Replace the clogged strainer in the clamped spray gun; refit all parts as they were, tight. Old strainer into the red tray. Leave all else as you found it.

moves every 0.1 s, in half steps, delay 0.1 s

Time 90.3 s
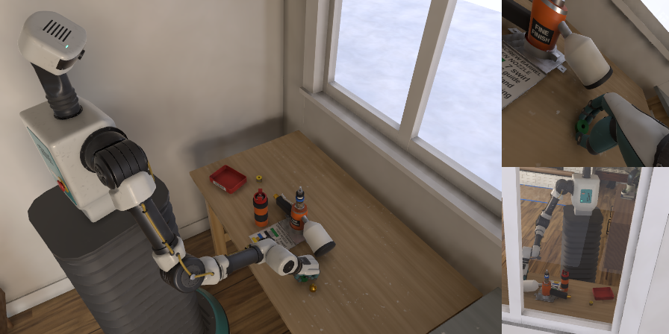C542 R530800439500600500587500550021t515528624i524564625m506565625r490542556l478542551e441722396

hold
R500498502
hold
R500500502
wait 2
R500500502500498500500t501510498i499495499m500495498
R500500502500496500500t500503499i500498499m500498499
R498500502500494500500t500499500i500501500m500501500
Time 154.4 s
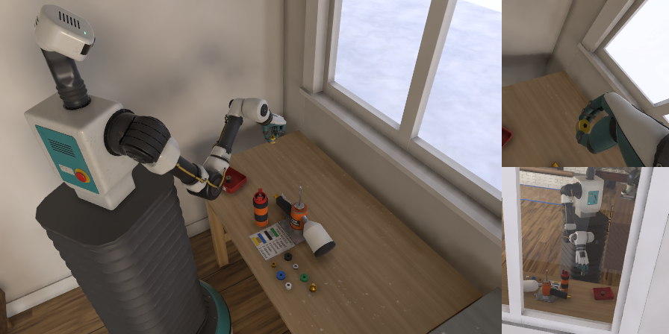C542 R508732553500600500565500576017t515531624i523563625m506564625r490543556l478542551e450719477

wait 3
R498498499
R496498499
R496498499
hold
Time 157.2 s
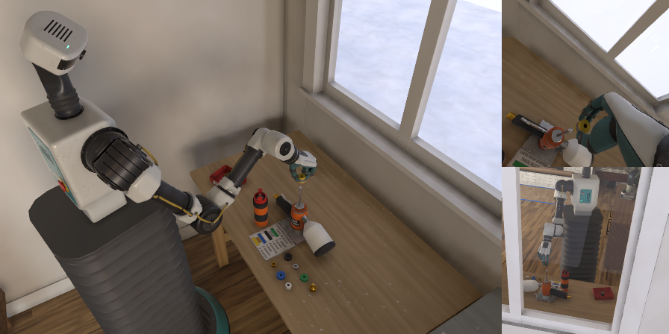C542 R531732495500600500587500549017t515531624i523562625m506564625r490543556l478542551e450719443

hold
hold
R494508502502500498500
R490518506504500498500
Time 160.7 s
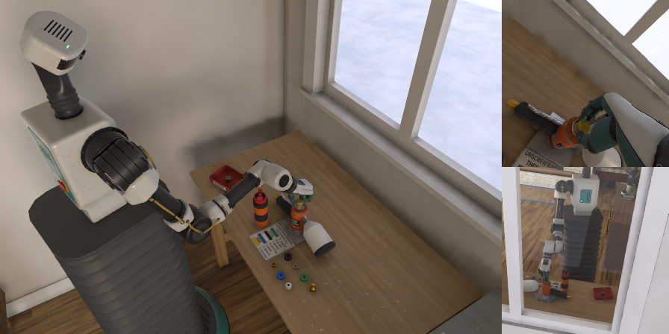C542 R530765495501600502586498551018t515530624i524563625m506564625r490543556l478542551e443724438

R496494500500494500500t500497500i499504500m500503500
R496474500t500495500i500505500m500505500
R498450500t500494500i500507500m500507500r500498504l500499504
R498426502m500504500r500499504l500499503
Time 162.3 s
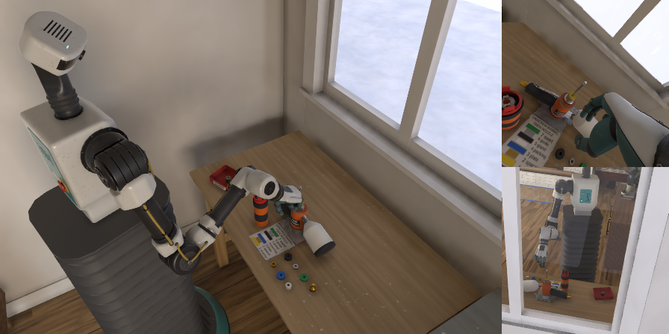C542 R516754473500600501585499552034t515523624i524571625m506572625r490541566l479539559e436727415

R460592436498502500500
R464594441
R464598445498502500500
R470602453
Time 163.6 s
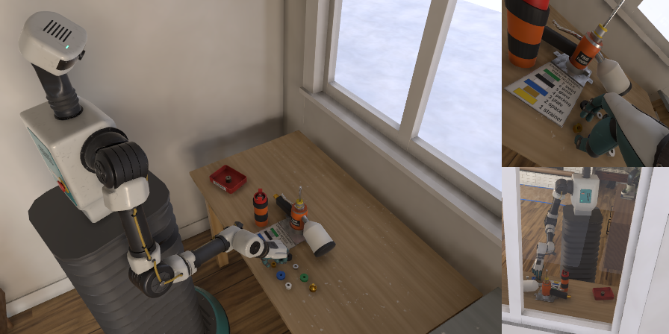C542 R504796453500600501587500550034t515523624i524571625m506572625r490540566l478539559e419727397

hold
R502498502
hold
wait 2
R500506502
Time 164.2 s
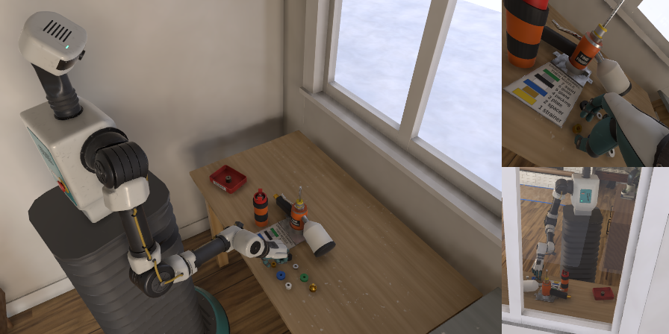C542 R505796453500600501587500550034t515523624i524571625m506572625r490540566l478539559e420727397

R500514504
R498520504
R498518502498502500500
hold
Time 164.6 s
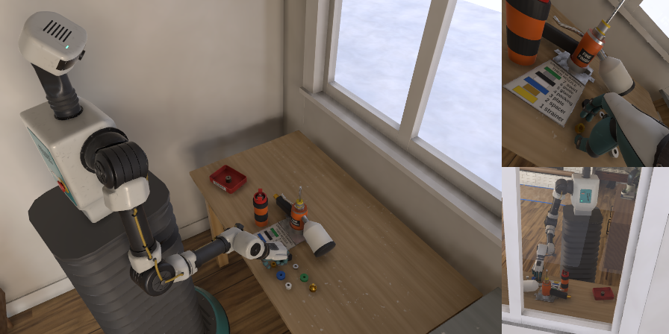C542 R505799453500600500587500550034t515523624i524571625m506572625r490540566l478539559e420727399

R500502502500500500500
hold
hold
Rt500505500i500495500m500495500
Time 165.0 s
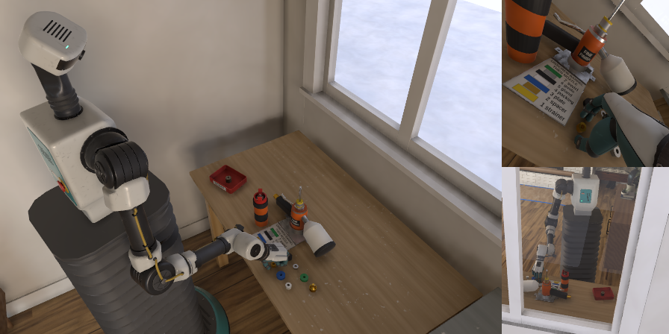C542 R505800453500600500587500550034t515523624i524571625m506572625r490540566l478539559e420728400

Rt500511500i500488500m500489500
Rt500511500i500488500m500489500
Rt500505500i500497500m500495500
Rt501505498i499498499m500498499r500500499l500500499
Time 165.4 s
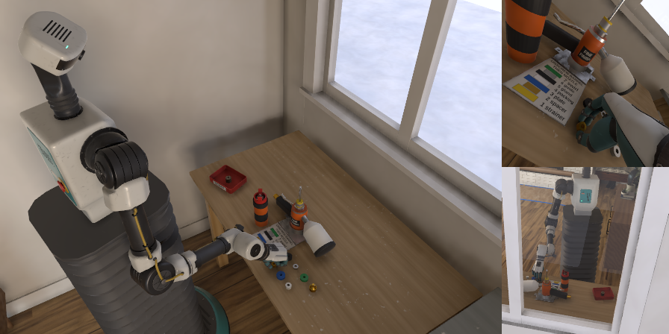C542 R505800453500600500587500550014t515532624i524560626m506561625r490540566l478539559e420728400

Rt501510497i499495498m500497498r500500497l501500498
Rt501513496i499492498m500494498l501501497
R500494502r500500497
R500488502r500500497l501501497
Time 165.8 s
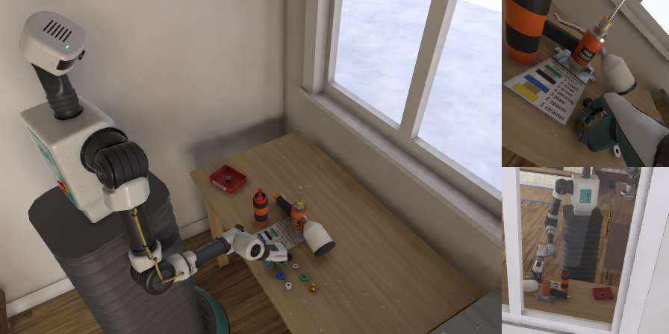C542 R505800453500600500587500550010t515535623i524561625m506559624r490540564l479539557e420728400

R500480502t501507498i499495498m500498499r500500497
R500468504r500500497l500500498
R506438512r500500497l500500498
R511408522l500500498
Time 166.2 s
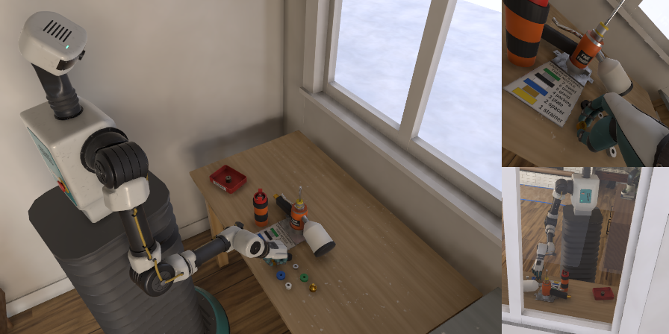C542 R505796453500600500587500550010t515534624i524560625m507559624r490540560l479540554e420727398

R521392535r500501497l500501498
R526390545
R532392553
R534396557r500501499l500501499
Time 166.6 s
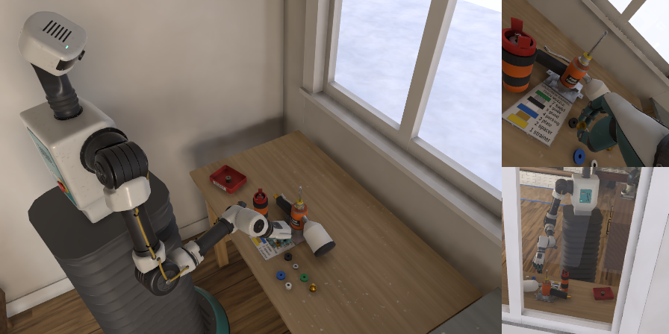C542 R509776460500600500587500550010t515534624i524560625m507559624r490541557l479541552e423727399

R536398563
R535402565
R537404568t502507498r499502499
R541404570
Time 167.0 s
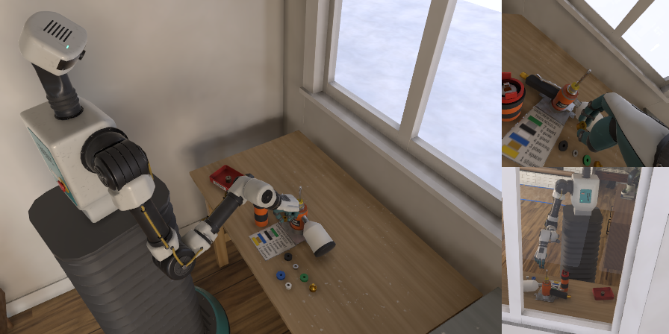C542 R516756472500600500587500550010t515534624i524560625m507559624r490541556l478542551e433728411

R543410574
R545416576
R543436574
R539456570
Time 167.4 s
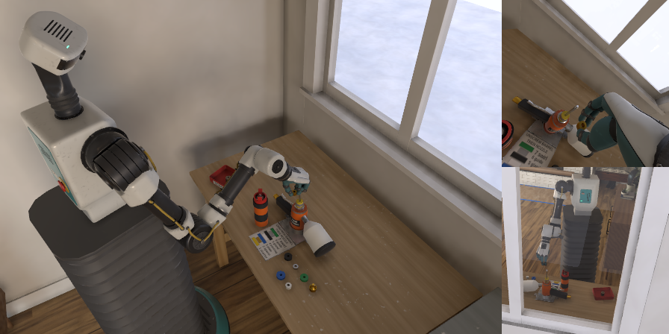C542 R525739487500600500587500550010t515534624i524561625m507559624r490543556l478542551e444725431

R528494549
R513522529
R504526510
R498510502
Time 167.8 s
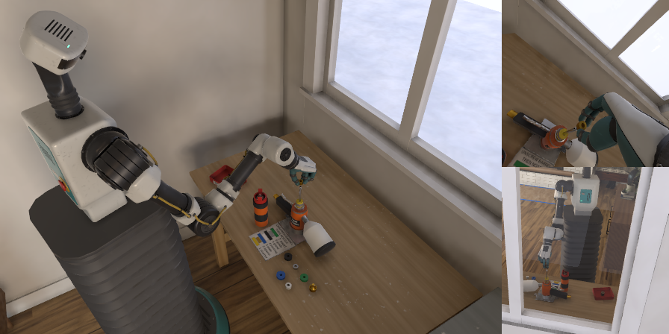C542 R531739495499600500587501550010t515534624i524561625m507559624r490543556l478542551e449720442

R498500500
hold
hold
hold
hold
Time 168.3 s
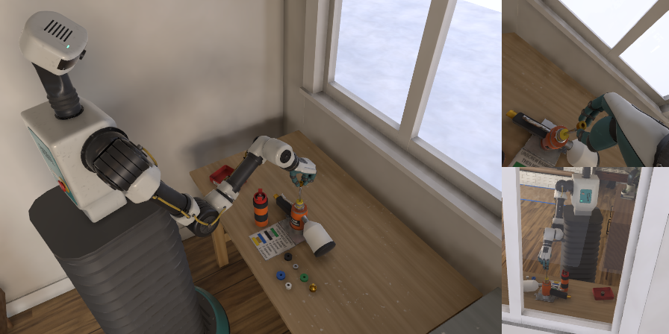C542 R531740496500600500587500550010t515534624i524561625m507559624r490543556l478542551e448720442

R496496500
R494496498
hold
hold
hold
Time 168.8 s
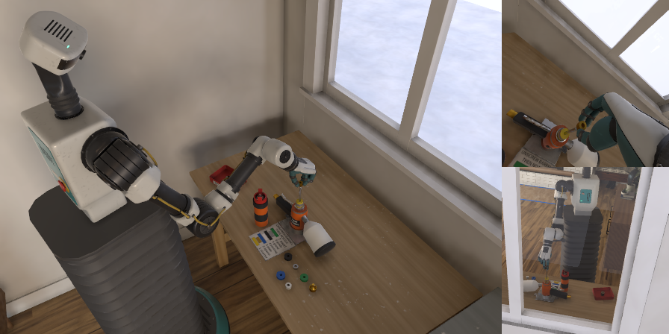C542 R531740495500600500587500550010t515534624i524561625m507559624r490543556l478542551e448720442

hold
R496500500502500498500
R496504498506500498500
R496508496t500507498
R496508496
R496510500
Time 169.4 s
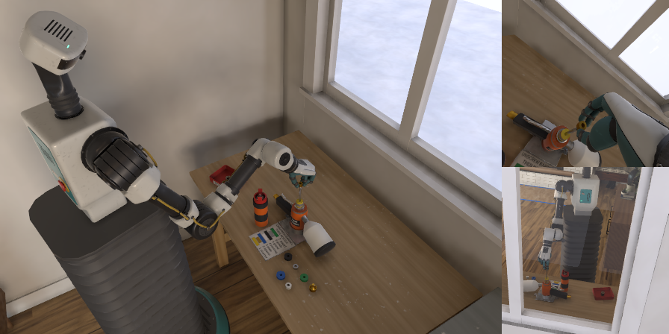C542 R530742495501600503587498550010t515534624i524561625m507559624r490543556l478542551e447721440

hold
R498502502
hold
hold
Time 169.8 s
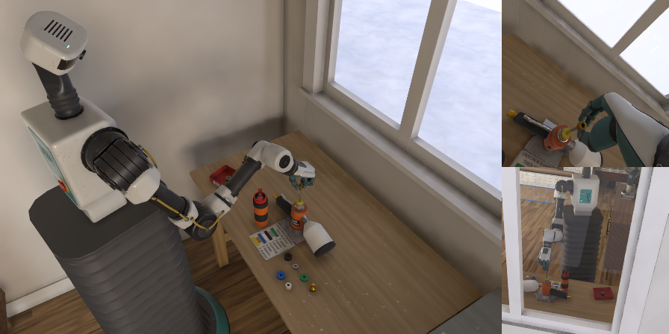C542 R530743495500600503587498550010t515534624i524560625m507559624r490543556l478542551e447722440

hold
R496516500
R496538500
R496556500
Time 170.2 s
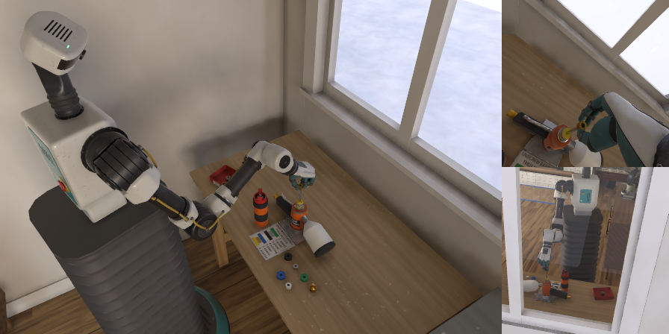C542 R531744495501600503587498550010t515534624i524560625m507559624r490543556l478542551e446722439

R498558500
R496556500
R496550500
R496532500
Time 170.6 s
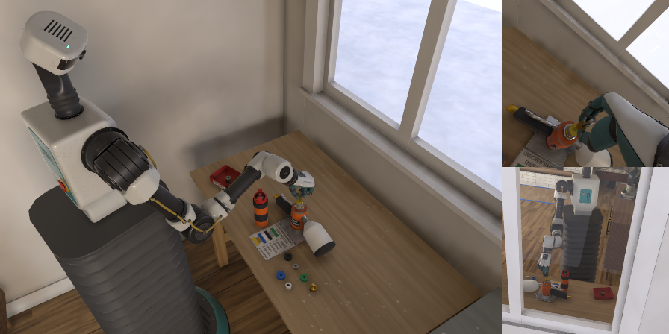C542 R530756495500600503587498550010t514534624i524560625m507559624r490543556l478542551e444723438

R498514500
hold
hold
Rt502506498m499497499
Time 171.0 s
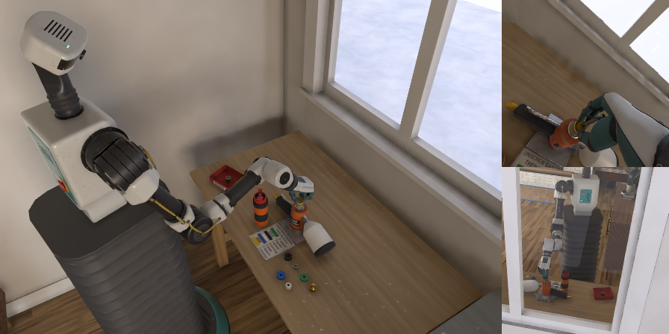C542 R530761495500600503587498550010t514535624i524560625m507559624r490543556l478542551e443723438

Rt501503499i500497499m500499499
R496496500500496500500t499500500i500499500m501500500
R496496500500494500500t500498500i500502500m501503500
R498496500500494500500t500496500i500504500m500504500
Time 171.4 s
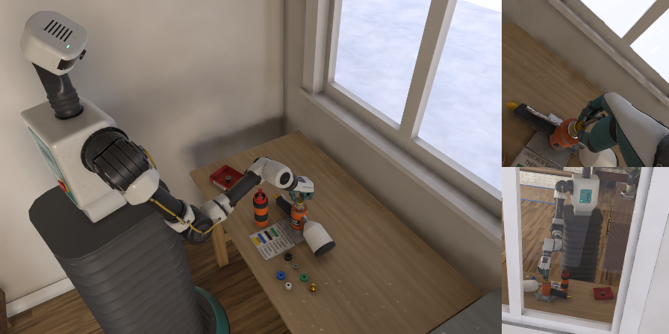C542 R530761495500600503586498551012t514533624i524561625m507560624r490543556l478542551e443723437

R498488500500494500500t500489500i500511500m500511500r500499502l500499501
R498470502t500486501i500514500m499514501r501497503l501497503
R498448502r500498506l500499504
R498432500t501494500i500505500r500499504l500499503
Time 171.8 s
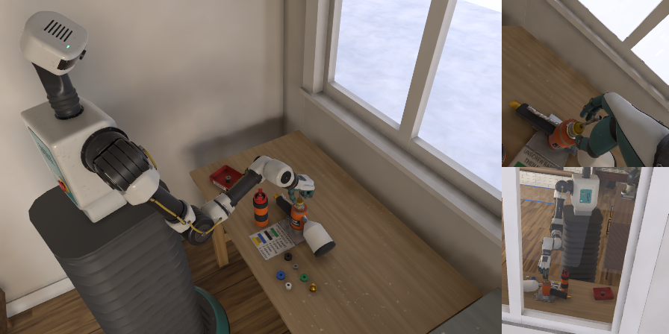C542 R530758495500600503584498554037t514521624i524574625m506573625r490541558l478540553e444723437

R498422500l500501504
R498420500m500501500r500500502
R494426494r500500502
R489440480r500500502l500500501
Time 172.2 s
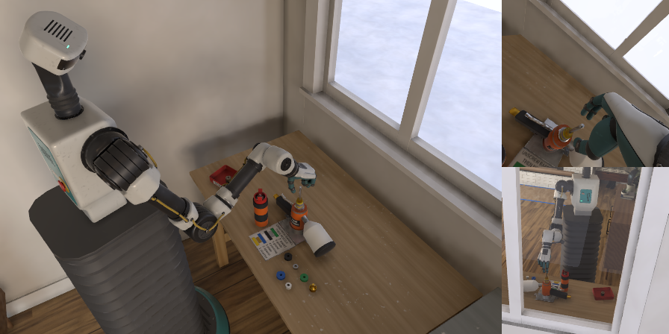C542 R530743495500600503584498554043t515518624i524576625m506576625r490540563l478540557e447722438

R482466457500502500500r500500502
R473500431r500500502l500499501
R465534415498502500500r500500502
R465552413l501500501
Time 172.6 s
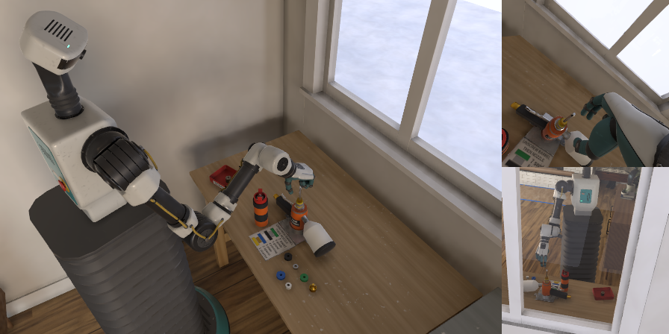C542 R527739485501600503585498553043t515518624i524576625m506576625r490540565l478540558e447723431

R467562417498502500500l501500501
R469568421
R469572425
R471576427500502502500
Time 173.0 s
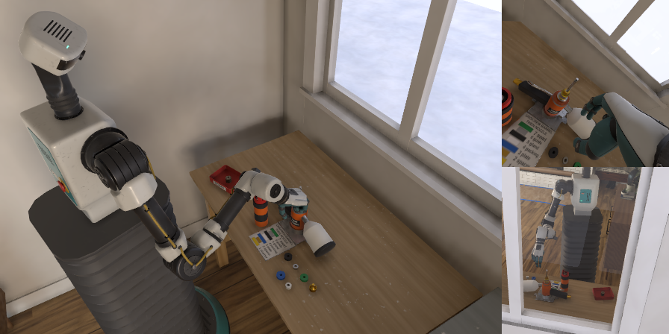C542 R521752468501600502585498552043t515518624i524576625m506576625r490540566l479540559e441725408

R471580429498502502500
R473582431498502500500
R474584437
R476586439498502500500
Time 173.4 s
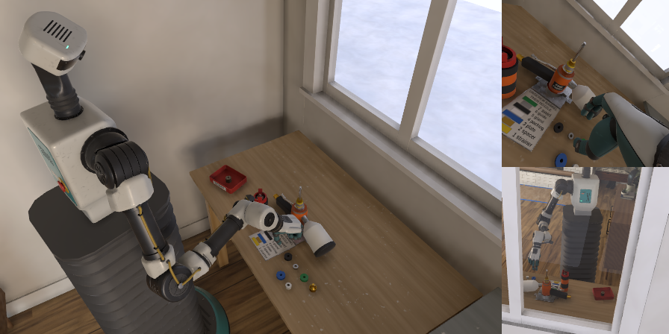C542 R515769454500600501586499551043t515518624i524576625m506576625r490540566l479540559e434723391

R478590447
R482594453498502500500
R485588467
R493574482
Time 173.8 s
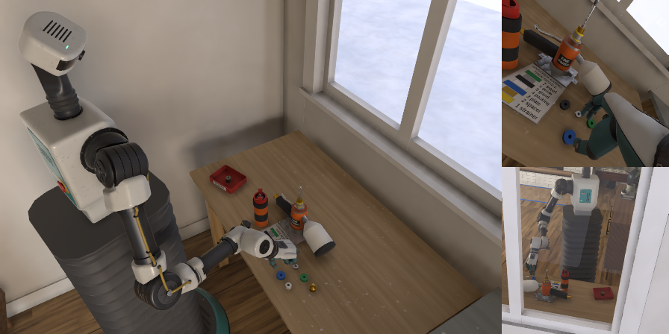C542 R511787443500600500586500550043t515518624i524576625m506576625r490540566l479540559e427721385

R496548496
R500524502
R500506504
R500500502
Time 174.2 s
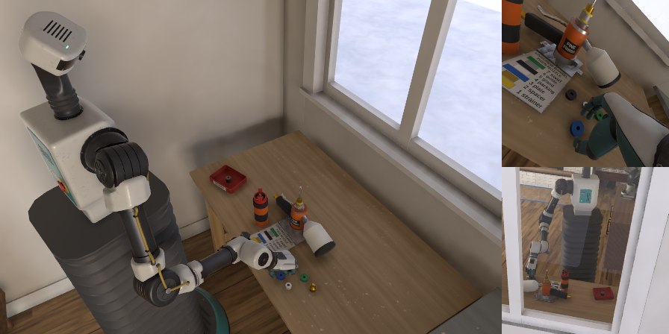C542 R511796441500600500586500550043t515518624i524576625m506576625r490540566l479540559e425723388

R500498500500502500500
hold
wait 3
R500498504
hold
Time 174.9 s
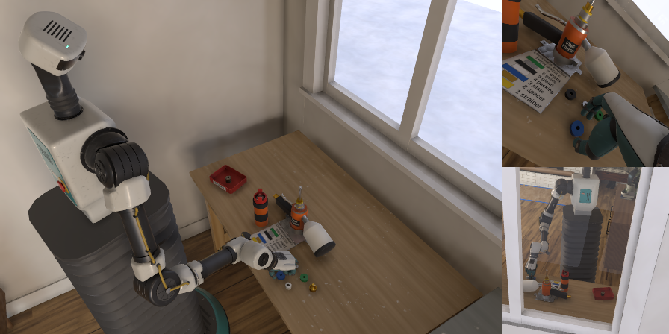C542 R511797441500600500587500549043t515518624i524576625m506576625r490540566l479540559e425723388

R500498504
hold
hold
R498506504
R496514504
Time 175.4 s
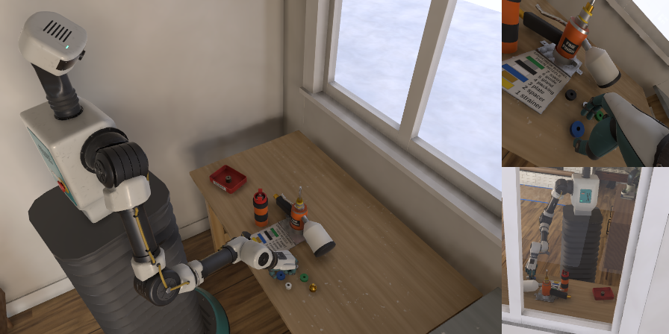C542 R511797442500600500587500549043t515518624i524576625m506576625r490540566l479540559e426723389

R496518504
R500516502
R500510502
R500502502
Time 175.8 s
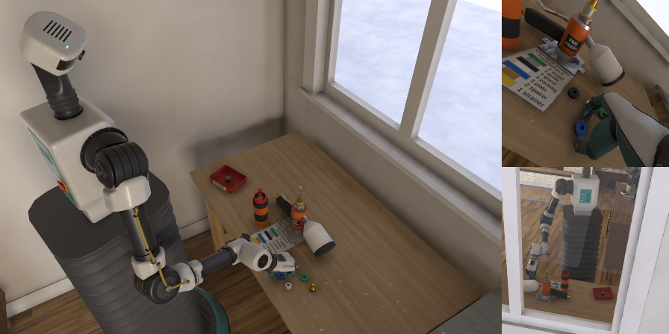C542 R510800442500600500587500549043t515518624i524576625m506576625r490540566l479540559e425724391

hold
hold
Rt500511500i500489500m500489500
hold
Rt500501500i500499500m500499500
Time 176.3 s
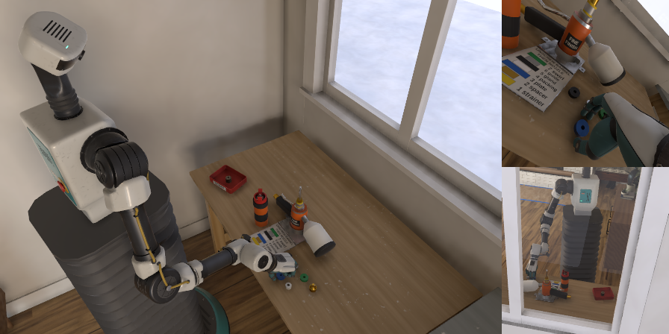C542 R511800442500600500587500549039t515520624i524574625m506574625r490540566l479540559e425724391

Rt501507499i499498499m500498499r500500499l500500499
Rt501512497i499495498m500495498r500500497l500500497
Rt501514497i499493499m500493498
R500496502r500500497l501501497
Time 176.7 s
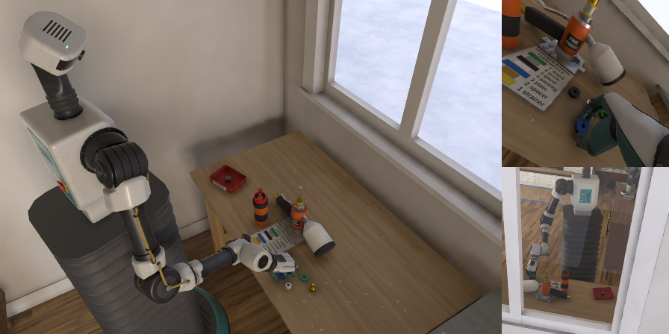C542 R510800442500600500587500549026t515527624i523568625m506568625r490540565l479540558e425724391

R500492502r500500497
R500486502t501512497i499494498m500494498r500500497l501501498
R500476502i499493498r500500497l500500498
R502456508
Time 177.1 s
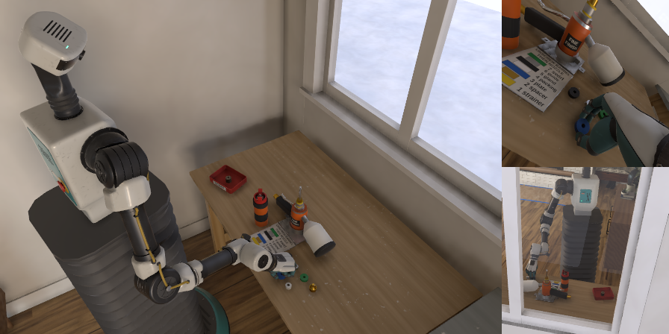C542 R511799442500600500587500549024t515528624i523567625m506567625r490540561l479541555e425724391

R505428516r500501497l500500498
R511406530
R514400545
R520402555r500501499l500501499
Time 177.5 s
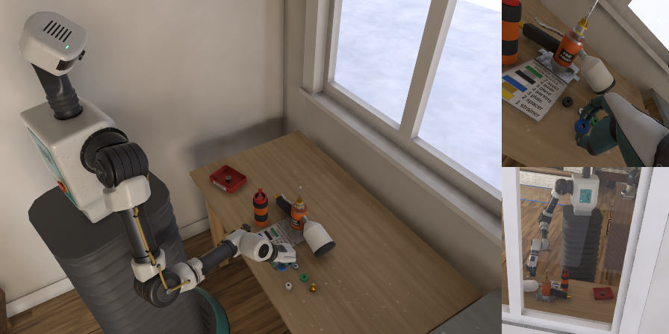C542 R512787445500600500587500549024t515528624i523567625m506567624r490541558l479541552e426723387

R522404561
R523408565
R523410569r499501499l500500499
R525412571
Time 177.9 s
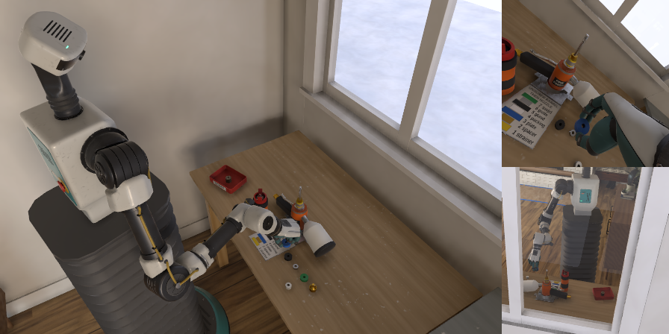C542 R516768456500600500587500549024t515528624i523567625m506567624r490542557l478542552e432724393

R525414573
R527416575
R527418577
R529424581
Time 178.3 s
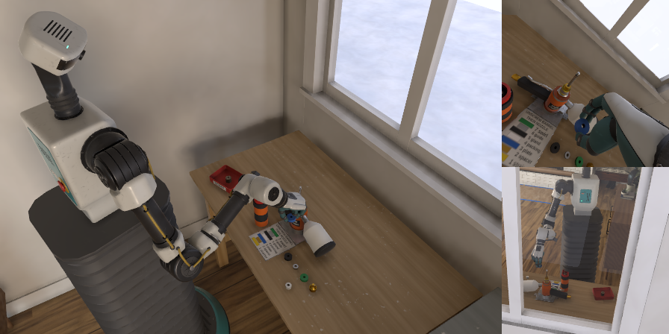C542 R521752470500600500587500549024t515528624i523567625m506567624r490542556l478542551e440726411

R529428585
R529440583
R527458579
R522486563
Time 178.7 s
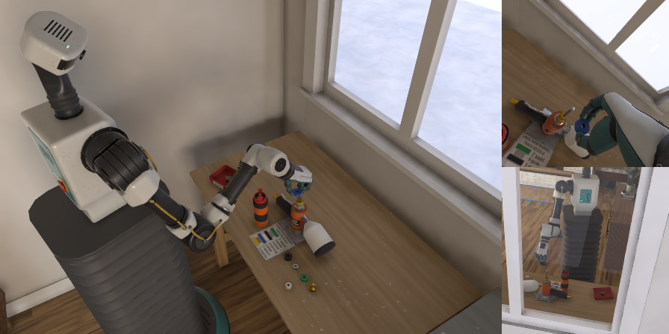C542 R527738486500600500587500549024t515528624i523567625m506567624r490542556l478542551e447723433

R512516541
R503528516
R500518506
R498504502
